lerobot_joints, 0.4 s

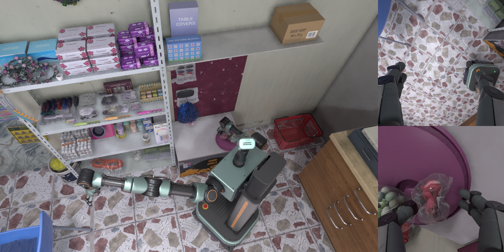R joints 4 27 86 17 -89 -12, 441 -444 413, 3 -17 -99, 98 18 0, 68, tips 0 -43 145, 12 42 146, -12 42 146. L joints -49 139 13 153 -108 47, 479 658 975, 0 0 -100, 0 -100 0, 126, tips 0 75 145, 12 -74 147, -12 -74 147. Torso joints 403. Camera -184 638 2286, 40 -40 -82, -71 -70 0
{"right_j1.pos": 3.6, "right_j2.pos": 27.0, "right_j3.pos": 86.5, "right_j4.pos": 17.4, "right_j5.pos": -88.5, "right_j6.pos": -12.0, "right_grip.pos": 54, "right_thumb_x.pos": 0.0, "right_thumb_y.pos": -43.1, "right_thumb_z.pos": 145.3, "right_index_x.pos": 11.5, "right_index_y.pos": 41.6, "right_index_z.pos": 146.5, "right_middle_x.pos": -11.5, "right_middle_y.pos": 41.6, "right_middle_z.pos": 146.5, "left_j1.pos": -48.9, "left_j2.pos": 138.7, "left_j3.pos": 13.2, "left_j4.pos": 152.8, "left_j5.pos": -107.9, "left_j6.pos": 47.3, "left_grip.pos": 100, "left_thumb_x.pos": 0.0, "left_thumb_y.pos": 75.1, "left_thumb_z.pos": 145.4, "left_index_x.pos": 11.5, "left_index_y.pos": -74.1, "left_index_z.pos": 146.5, "left_middle_x.pos": -11.5, "left_middle_y.pos": -74.1, "left_middle_z.pos": 146.5, "t1.pos": 403.2}

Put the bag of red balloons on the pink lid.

{"right_j1.pos": 3.1, "right_j2.pos": 29.1, "right_j3.pos": 91.0, "right_j4.pos": 19.6, "right_j5.pos": -92.3, "right_j6.pos": -8.5, "right_grip.pos": 64, "right_thumb_x.pos": 0.0, "right_thumb_y.pos": -52.3, "right_thumb_z.pos": 145.3, "right_index_x.pos": 11.5, "right_index_y.pos": 47.6, "right_index_z.pos": 146.4, "right_middle_x.pos": -11.5, "right_middle_y.pos": 47.6, "right_middle_z.pos": 146.4, "left_j1.pos": -48.7, "left_j2.pos": 138.6, "left_j3.pos": 13.5, "left_j4.pos": 152.7, "left_j5.pos": -107.8, "left_j6.pos": 47.4, "left_grip.pos": 100, "left_thumb_x.pos": 0.0, "left_thumb_y.pos": 75.1, "left_thumb_z.pos": 145.4, "left_index_x.pos": 11.5, "left_index_y.pos": -74.1, "left_index_z.pos": 146.5, "left_middle_x.pos": -11.5, "left_middle_y.pos": -74.1, "left_middle_z.pos": 146.5, "t1.pos": 403.2}
